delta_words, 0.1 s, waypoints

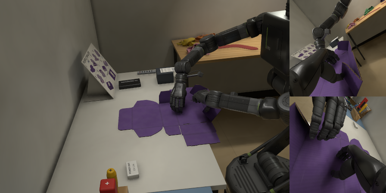R 133 729 1260, 0 100 0, -36 0 -93, 51, tips 15 14 125, 21 81 125, 4 79 125, -13 80 121, -28 82 109. L 239 683 1189, -5 89 45, 19 45 -87, 48, tips 15 -17 124, 21 -80 126, 4 -79 125, -12 -80 122, -27 -82 109. Base. Camera 1546, -4 45 89, 100 10 0

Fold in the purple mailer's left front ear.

R right 2 down 13 away 2 tipright 1 open 4t499502500i500507500m500503502r500500500l500500500 L left 11 up 26 near 37 ccw 7 open 2t501500500i500500500m500500500r500500500l500500500 B500500500
